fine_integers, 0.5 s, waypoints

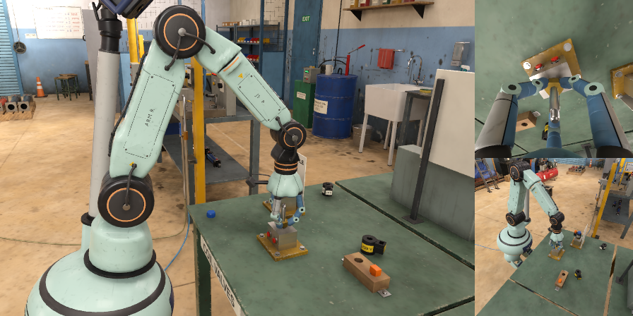R 359 -31 931, 1 2 -100, 81 59 2, 20, tips 0 -18 145, 16 9 145, -15 10 145. Base. Camera -68 -769 1410, 35 88 -33, 93 -36 1
35923,-3138,93082,14177,27995,304,2009,0,-1789,14518,1562,930,14545,-1521,975,14550,0,0,0

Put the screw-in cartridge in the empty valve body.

35934,-3111,92996,27048,15819,238,635,0,799,12940,-1722,-931,11956,1659,-1029,11856,-19,20,-1
